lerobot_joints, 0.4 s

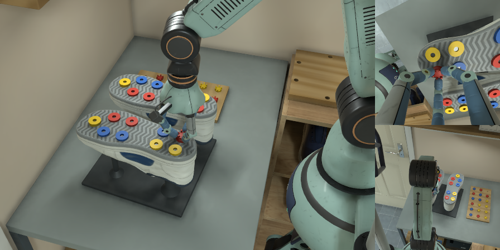R joints -10 6 125 -2 43 59, 354 63 210, -1 0 -100, 67 -74 0, 17, tips 0 -15 147, 16 7 146, -13 10 147. Torso joints 303. Base. Camera 144 714 895, 21 -69 -70, -95 -30 1
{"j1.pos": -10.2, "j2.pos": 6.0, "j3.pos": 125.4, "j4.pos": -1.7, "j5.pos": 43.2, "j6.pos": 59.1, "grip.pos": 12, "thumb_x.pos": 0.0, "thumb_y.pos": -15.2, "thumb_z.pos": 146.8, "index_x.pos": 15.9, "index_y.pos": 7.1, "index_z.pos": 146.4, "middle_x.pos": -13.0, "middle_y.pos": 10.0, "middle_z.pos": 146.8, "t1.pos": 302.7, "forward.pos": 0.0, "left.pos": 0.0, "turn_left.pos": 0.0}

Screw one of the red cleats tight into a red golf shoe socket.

{"j1.pos": -10.1, "j2.pos": 4.8, "j3.pos": 124.7, "j4.pos": -1.6, "j5.pos": 45.1, "j6.pos": 58.6, "grip.pos": 13, "thumb_x.pos": 0.0, "thumb_y.pos": -17.4, "thumb_z.pos": 146.9, "index_x.pos": 17.5, "index_y.pos": 7.5, "index_z.pos": 146.5, "middle_x.pos": -14.6, "middle_y.pos": 10.6, "middle_z.pos": 146.9, "t1.pos": 302.7, "forward.pos": 0.1, "left.pos": -0.1, "turn_left.pos": 0.0}
